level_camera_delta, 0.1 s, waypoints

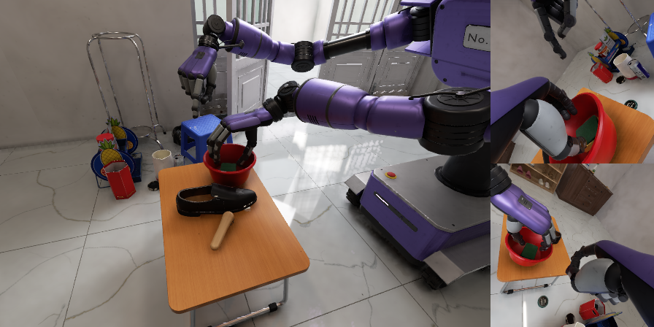R -171 412 1020, -2 100 -5, -38 -5 -92, 0, tips 57 137 165, 50 192 212, 9 70 112, -17 66 103, -39 66 95. L -47 537 789, -26 94 -24, 96 26 -2, 65, tips 26 -36 218, 37 -128 219, 7 -127 219, -22 -128 213, -48 -132 191. Camera 902, 2 58 82, 100 -3 0

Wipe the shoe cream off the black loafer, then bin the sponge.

R500500500501501499500t500500500m500500499r500500500l500500500 L507407495500499499501t500501500i500499500r500500500l500500500
